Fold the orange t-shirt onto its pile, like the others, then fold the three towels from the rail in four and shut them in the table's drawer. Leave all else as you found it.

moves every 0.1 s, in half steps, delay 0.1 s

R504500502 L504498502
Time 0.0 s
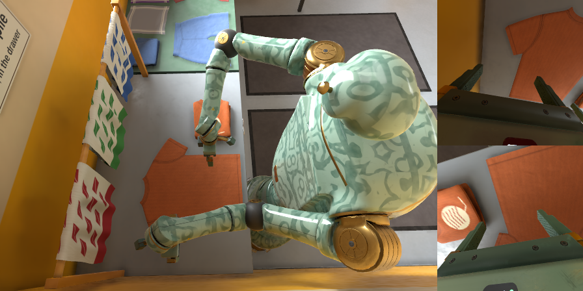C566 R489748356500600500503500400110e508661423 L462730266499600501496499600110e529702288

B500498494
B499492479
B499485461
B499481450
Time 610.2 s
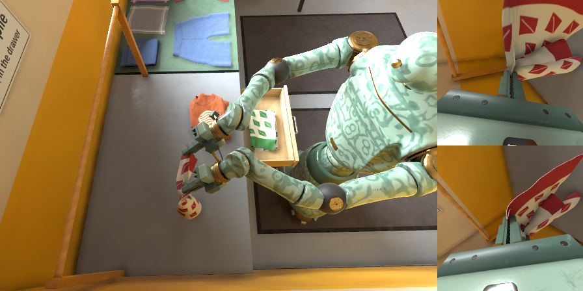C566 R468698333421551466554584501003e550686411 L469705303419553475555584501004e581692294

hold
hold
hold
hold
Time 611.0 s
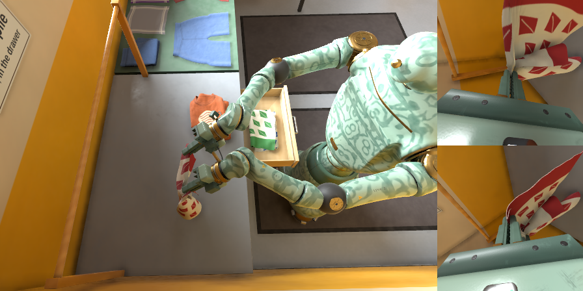C566 R468698333421551466554584501003e550686411 L469705303419553475555584501004e581692294

hold
hold
hold
hold
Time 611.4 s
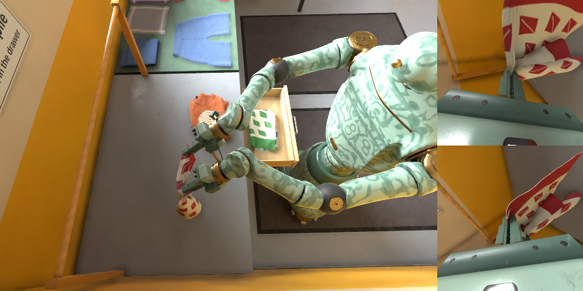C566 R468698333421551466554584501003e550686411 L469705303419553475555584501004e581692294

hold
hold
hold
hold
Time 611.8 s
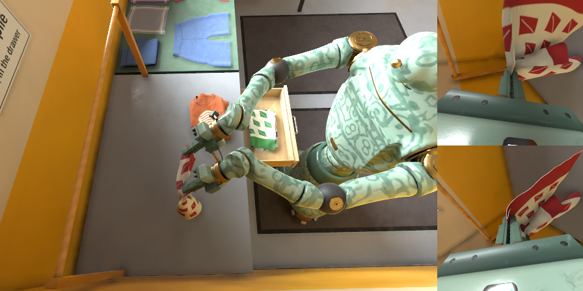C566 R468698333421551466554584501003e550686411 L469705303419553475555584501004e581692294

hold
hold
hold
hold
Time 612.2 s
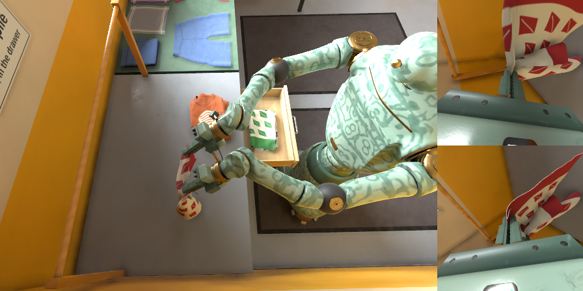C566 R468698333421551466554584501003e550686411 L469705303419553475555584501004e581692294

hold
hold
hold
hold
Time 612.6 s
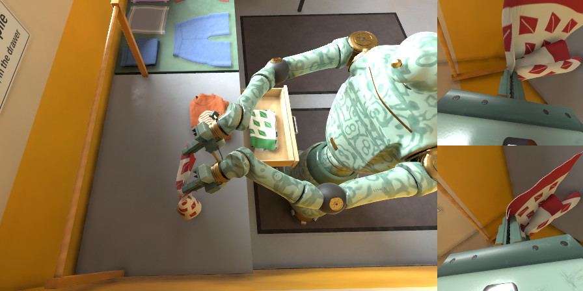C566 R468698333421551466554584501003e550686411 L469705303419553475555584501004e581692294

R505510502497500501500 L504506500
R511518505492500503500 L508512501
R513524506488502503500 L510516502
R515528505488502503500 L510514502
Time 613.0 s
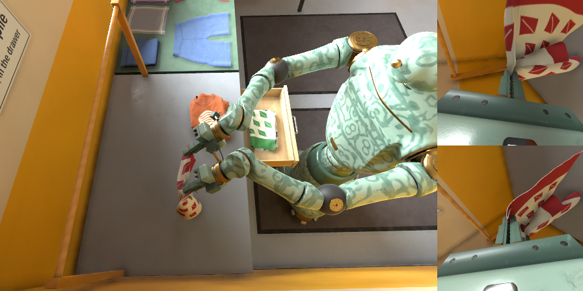C566 R469700334421549464553585497003e550690414 L470707304419553475555584501004e581694293

R518530504488502503500 L513516501
R518530504486502503500 L514516504
R520532504484502502500 L514516504
R520534504483502504500e503532528 L516518503
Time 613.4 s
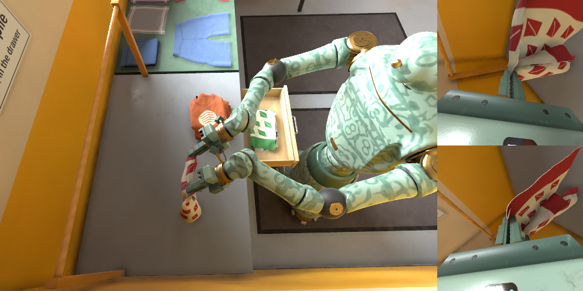C566 R473706334419544461552585488003e551698419 L473710304419553475555584501004e583697291

R523536503482502505500e507534525 L518518504
R524538504482502505500 L518518504
R525538502483502504500 L519518506
R527542503481504503500 L521520507
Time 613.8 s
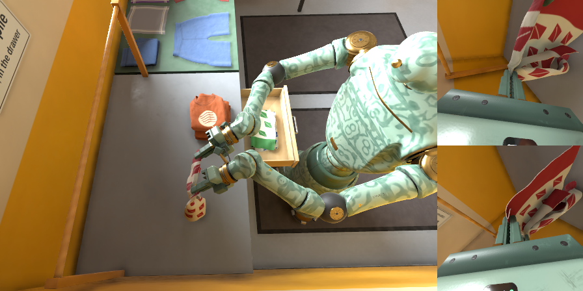C566 R478714335417535457548584476003e553707424 L476713305419553474554584501004e585701288

R528542501479504504500 L522518505
R530540502477504503500 L522518505
R530540500477506499500 L524518506
R533544499475508493500 L525518507
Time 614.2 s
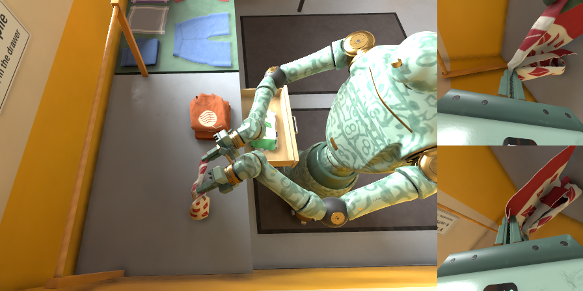C566 R484722336415527455546580461003e558719427 L481717306419553474555584501004e587706286

R535544496473508492500 L528518506
R537544496473508492500 L530516507
R537542495473508492500e532544497 L529516508
R537542495473508492500e534542493 L529518508
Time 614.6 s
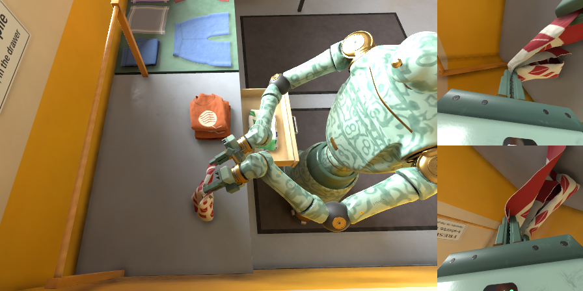C566 R491731335414523455548567444003e566730426 L487720307419553474554584501004e590711283

R538542493471508492500e539542491 L530516507
R540538493471510492500 L532514507
R540534493474510491500 L534512508
R538532493474508491500 L534514508
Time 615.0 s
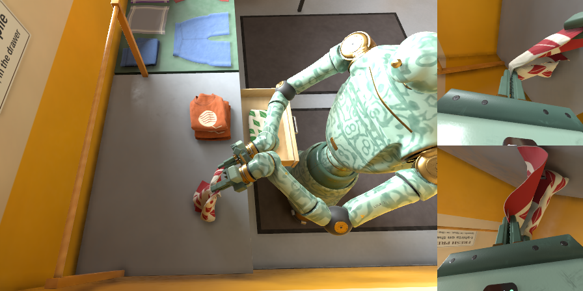C566 R499740333412519456547551428003e575739424 L494723309419553474554584501004e594715281

R538530493475508491500 L531512509
R538526493479508493500 L530510507
R539522491481508494500 L530508507
R536522492481510494500 L530508507
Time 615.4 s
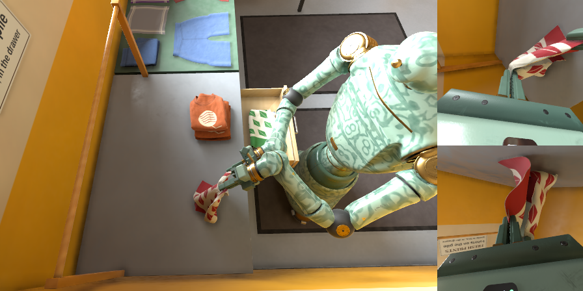C566 R509746331411517458545532417003e585746421 L501726311419553474555584501004e597719279

R534520491481510494500 L529506508
R534518491483508495500e531516485 L530508507
R534516493483506495500e527512488 L528506506e508506491
R532516492484506493500e531512485 L526506505
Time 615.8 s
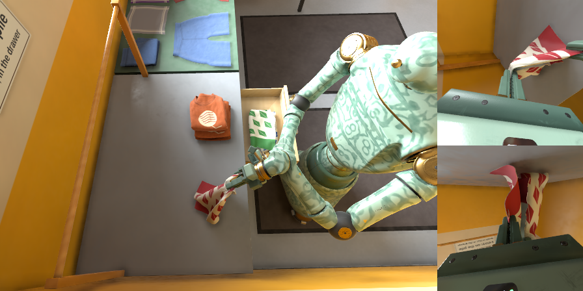C566 R515749330409515461541520411003e592749417 L507727312419553474555584501004e600722277

R532514492485508494500e531510483 L525504507
R530512491487508494500 L525504507
R527510492487506494500 L522504505
R525510493489504495500 L520504504
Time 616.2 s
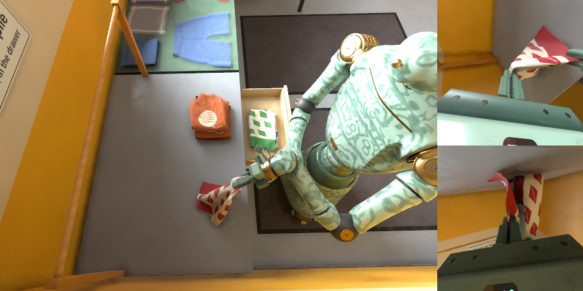C566 R522752328408516465537507407003e599751414 L513728313419553474555584501004e602724277

R522508494490504498500 L520504504
R519506495490504498500 L518502504
R512504497 L510502502
hold
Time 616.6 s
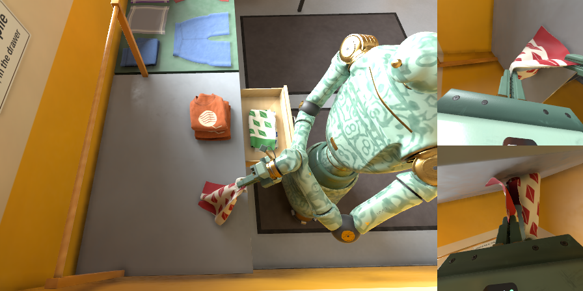C566 R526752326407515466535500406003e603752412 L516728314419553474555584501004e604725276

hold
hold
hold
hold
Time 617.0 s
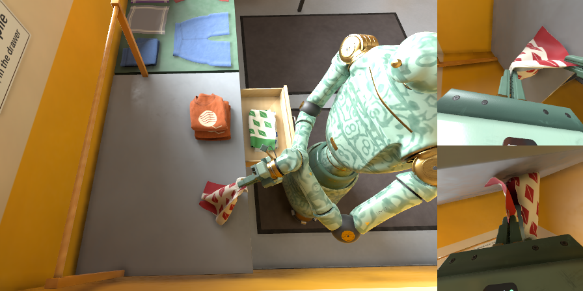C566 R526752326407515466535500406003e603752412 L516728314419553474555584501004e604725276

Re475492507
R503502499e452486514
R500502500e448482514
R496506498501502498500e463486504
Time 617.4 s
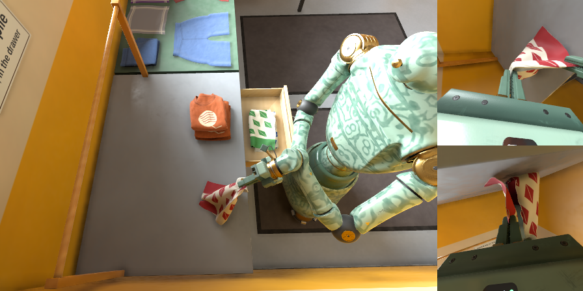C566 R526752326407515466535500406003e595750415 L516728314419553474555584501004e604725276

R494508493500504500500e482490490
R494510489500506500500
R490512487500508500500
R489514486500508500500
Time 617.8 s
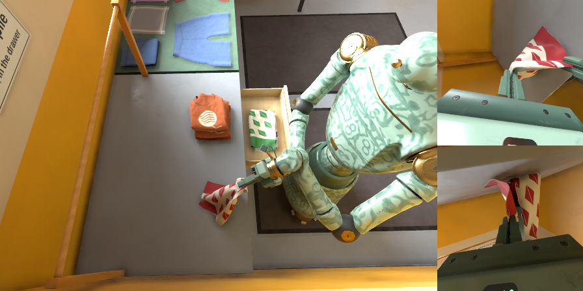C566 R524754325406515469531500405003e593748411 L516728314419553474555584501004e604725276

R489514484500508500500
R491514485499508502500
R492512488498506499512e495488476
R496510494500504500500e490490487
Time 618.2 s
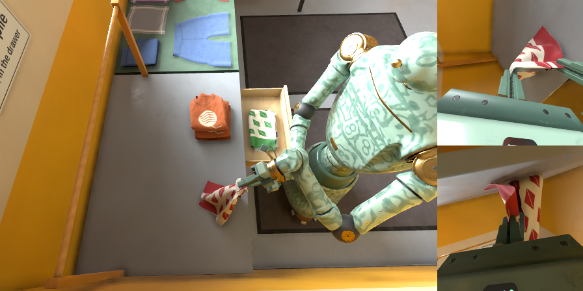C566 R522756322404514475526500403003e593746404 L516728314419553474555584501004e604725276

R499504497500502500514
R500504500
R500504500500500500511
R500506500
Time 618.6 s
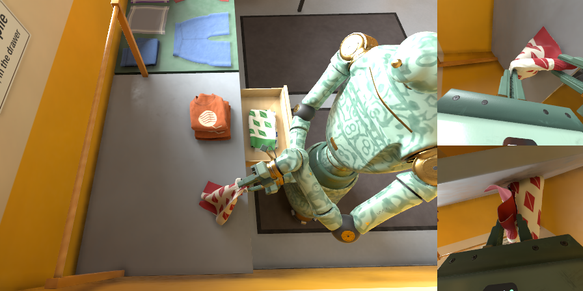C566 R521757321404514476524500403038e593746404 L516728314419553474555584501004e604725276

R498506499500500500511
R498508499
R498512499500500500511
R498514499
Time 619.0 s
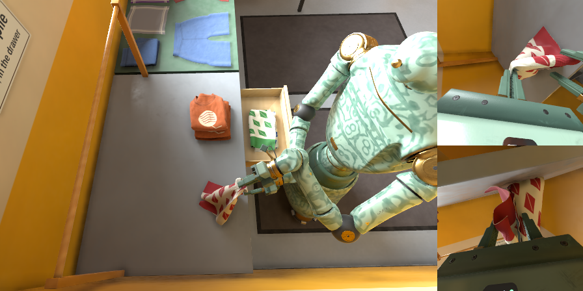C566 R521759321404514476524500403060e593745403 L516728314419553474555584501004e604725276

R496516498
R499514497
R501508498
hold
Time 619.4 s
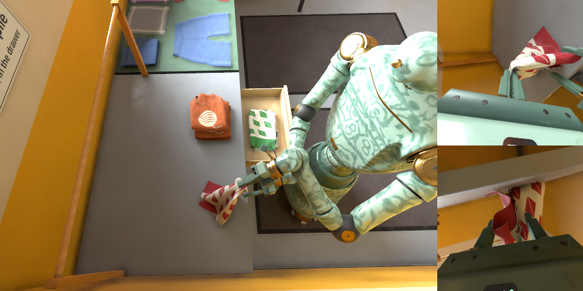C566 R520761320404514476524500403060e593745402 L516728314419553474555584501004e604725276

hold
R507502503
R515502505500500500497
R522502505
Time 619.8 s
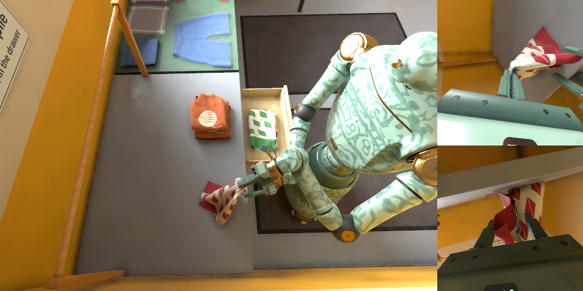C566 R522761321404515476524500403057e594746403 L516728314419553474555584501004e604725276

R524500504499500502495
R527502503
R530502500500500500484
R531502494
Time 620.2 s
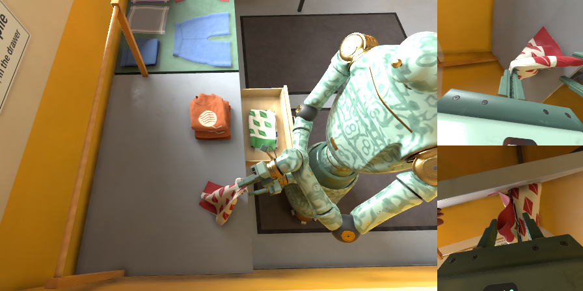C566 R528761321404514476524500403036e597748405 L516728314419553474555584501004e604725276

R528502486499500502489
R510504482
R490504478
R478504481
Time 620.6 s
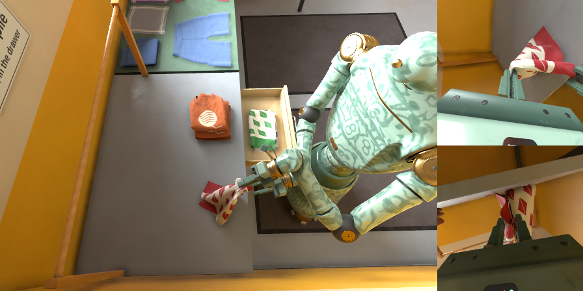C566 R530762318404513476524500403025e599747401 L516728314419553474555584501004e604725276

R475504487
R475506491
R476504494
R478504495
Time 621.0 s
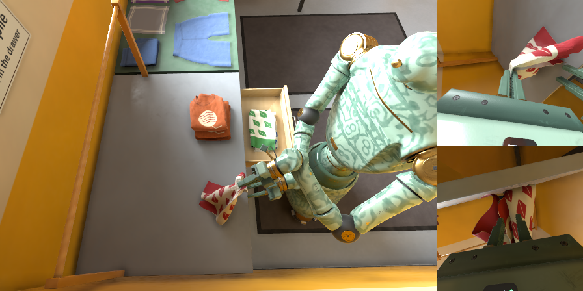C566 R524762316404513476524500403025e596744398 L516728314419553474555584501004e604725276

R482504496
R491504500
R497502501
hold
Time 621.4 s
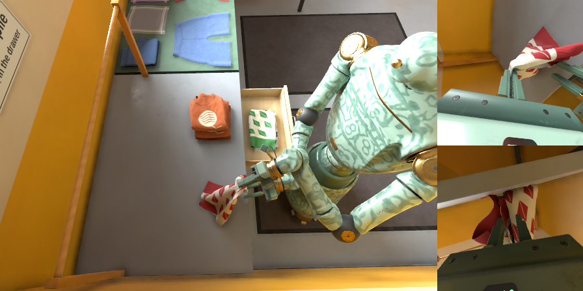C566 R522763315404513476524500403025e595743397 L516728314419553474555584501004e604725276

R500502500
hold
hold
hold
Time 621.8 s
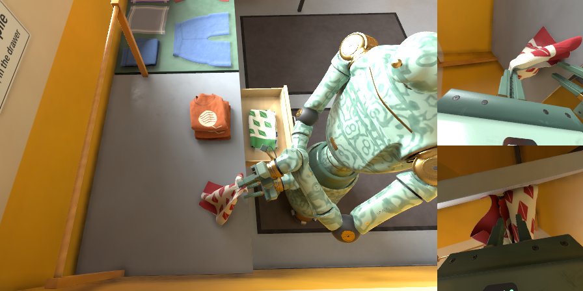C566 R522763315404513476524500403025e594743397 L516728314419553474555584501004e604725276

hold
hold
hold
hold
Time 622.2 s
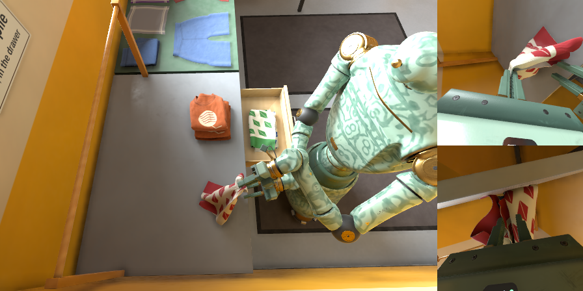C566 R522763315404513476524500403025e594743397 L516728314419553474555584501004e604725276

hold
hold
hold
hold
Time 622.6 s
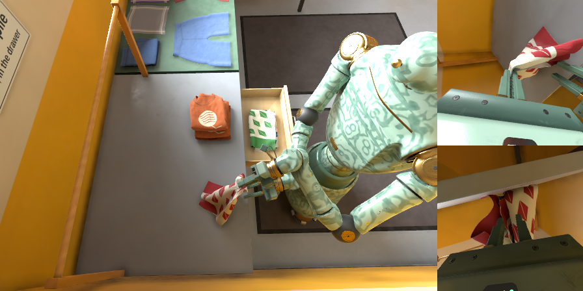C566 R522763315404513476524500403025e594743397 L516728314419553474555584501004e604725276

hold
hold
hold
hold
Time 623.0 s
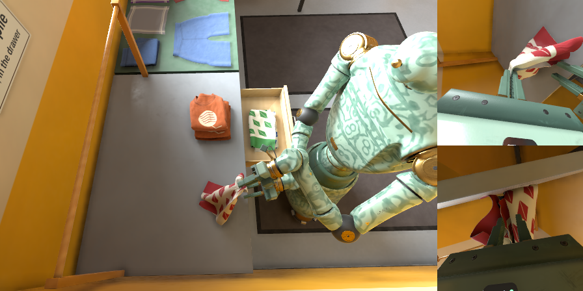C566 R522763315404513476524500403025e594743397 L516728314419553474555584501004e604725276

hold
R497502507e492500509
R494504515501502498500e489504515
R487506514e490500507
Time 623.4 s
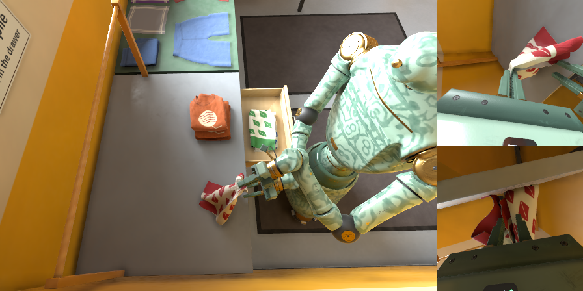C566 R521763317404514476524500403025e593744398 L516728314419553474555584501004e604726276

R482506505500504500500e493494497
R478506501500506500500
R475506498500506500500
R473504497500504500500
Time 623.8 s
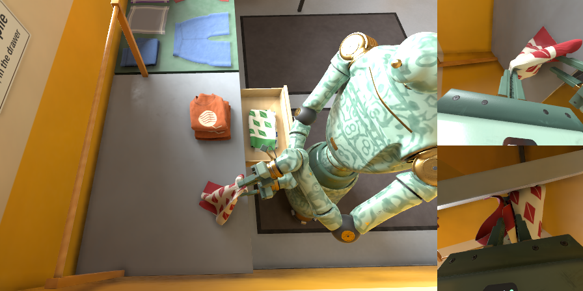C566 R516764318403514480521500402025e592741396 L516728314419553474555584501004e604726276

R477506499500504500500
hold
hold
hold
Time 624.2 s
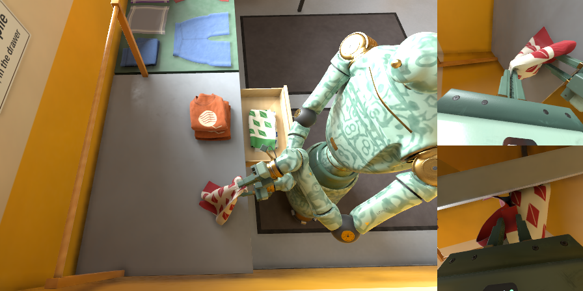C566 R513764317403514481519500402025e591739393 L516728314419553474555584501004e604726276

R500502500500500500484
hold
hold
hold
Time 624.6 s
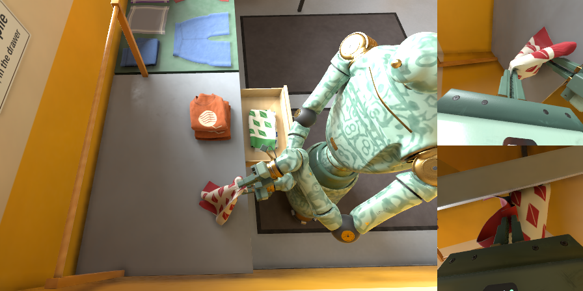C566 R513764317403514481519500402008e591739393 L516728314419553474555584501004e604726276

R500502500500500500495
hold
hold
hold
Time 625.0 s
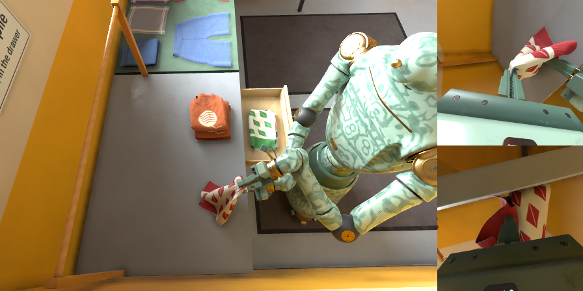C566 R513764317403514481519500402000e591739393 L516728314419553474555584501004e604726276

hold
hold
hold
hold
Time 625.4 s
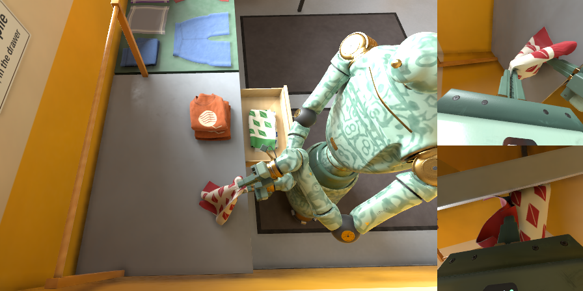C566 R513764317403514481519500402000e590739393 L516728314419553474555584501004e604726276

hold
hold
hold
hold
hold
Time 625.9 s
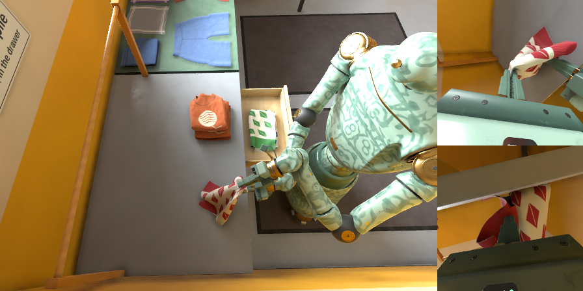C566 R513764317403514481519500402000e590739393 L516728314419553474555584501004e604726276

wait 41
R508502501500500500507
R516500503500500500510
R524498504
R528496506500500500517
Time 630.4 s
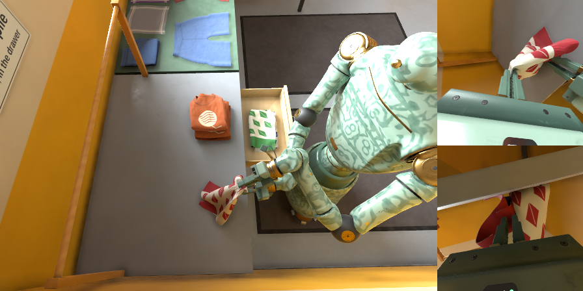C566 R515764318403514481519500402010e592741395 L516728314419553474555584501004e604726276

R527496508
R526496509500500500513
R524498510
R518498510
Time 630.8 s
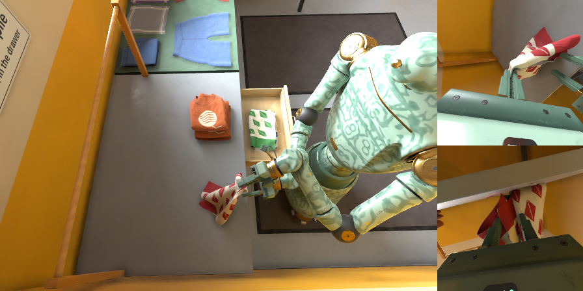C566 R522762320403515481519500402040e595745399 L516728314419553474555584501004e604726276

R509500504
hold
hold
hold
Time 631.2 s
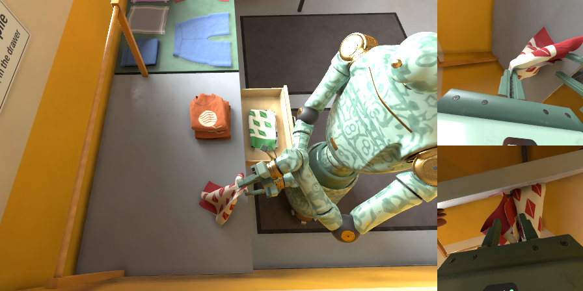C566 R523762320403515481519500402040e596745399 L516728314419553474555584501004e604726276

hold
hold
hold
hold
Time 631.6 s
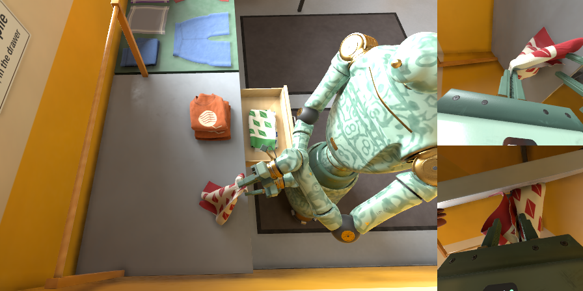C566 R523762320403514481519500402040e596745399 L516728314419553474555584501004e604726276

hold
R502502501
hold
hold
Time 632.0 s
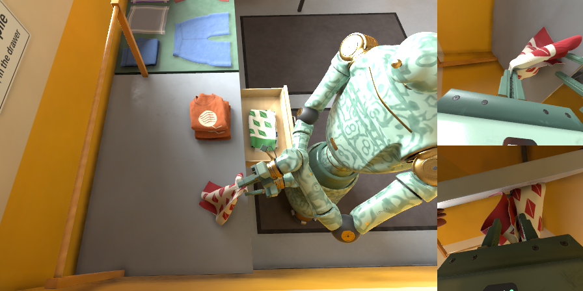C566 R523762320403514481519500402040e596745399 L516728314419553474555584501004e604726276

hold
hold
hold
hold
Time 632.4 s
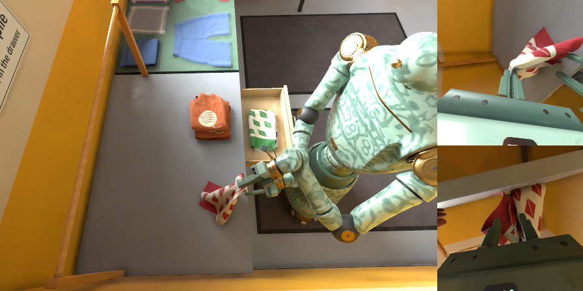C566 R523762320403514481519500402040e596745399 L516728314419553474555584501004e604726276

hold
hold
hold
hold
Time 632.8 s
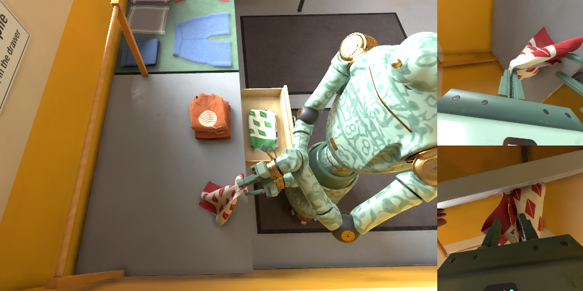C566 R523762320403514481519500402040e596746399 L516728314419553474555584501004e604726276

R495502498
R487504494499498502500
R484504493
R482504492500500500496
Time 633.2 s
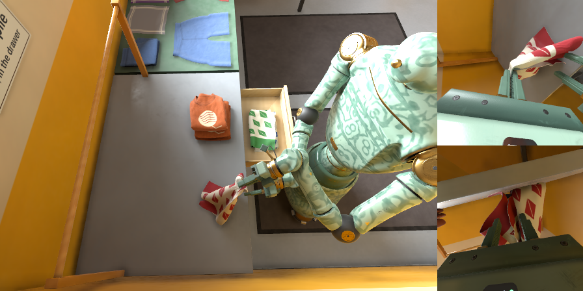C566 R521763320403514480520500402040e595744398 L516728314419553474555584501004e604726276

R479504493500500500500
R479504493500500500497
R482504496
R486504498
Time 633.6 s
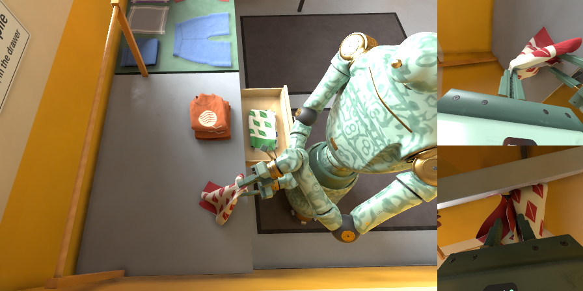C566 R517763318403514481519500402034e592742396 L516728314419553474555584501004e604726276

hold
R498502499
hold
R500502500500500500478
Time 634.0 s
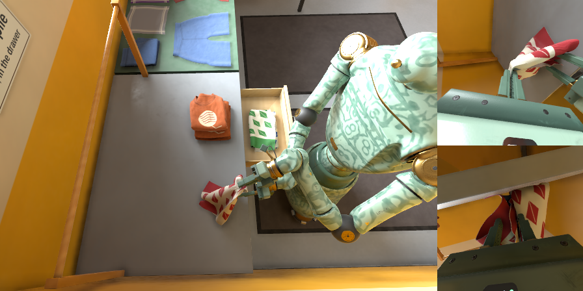C566 R515763318403514481519500402034e592741395 L516728314419553474555584501004e604726276

hold
hold
hold
hold
